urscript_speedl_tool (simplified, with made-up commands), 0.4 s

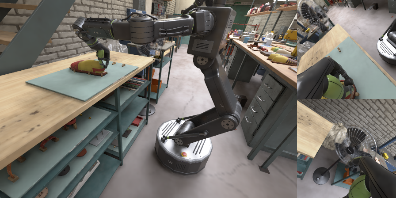R 325 14 1337, 0 100 1, -81 -1 58, 83, tips 15 -2 125, 24 96 125, 6 97 125, -10 40 66, -21 39 60. L -239 253 763, -1 100 -3, -41 -3 -91, 6, tips 16 -33 124, 15 -62 125, 7 -45 63, -10 -43 56, -22 -42 51. Base. Camera 1178, 4 52 85, 100 -7 0

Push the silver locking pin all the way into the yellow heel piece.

right: speedl(in_tool([-0.001, -0.001, 0.000, 0.00, 0.00, 0.00]), a=5)
right: rq_move(32)
right: set_thumb([0.000, 0.000, 0.000])
right: set_index([0.000, 0.000, 0.000])
right: set_middle([0.000, 0.000, 0.000])
right: set_ring([0.000, 0.000, 0.000])
right: set_little([0.000, 0.000, 0.000])
left: speedl(in_tool([-0.028, 0.001, 0.000, 0.00, 0.00, 0.00]), a=5)
left: rq_move(255)
left: set_thumb([0.000, 0.000, 0.000])
left: set_index([0.000, 0.000, 0.000])
left: set_middle([0.000, 0.000, 0.000])
left: set_ring([0.000, 0.000, 0.000])
left: set_little([0.000, 0.000, 0.000])
set_base([0.000, 0.000, 0.000])
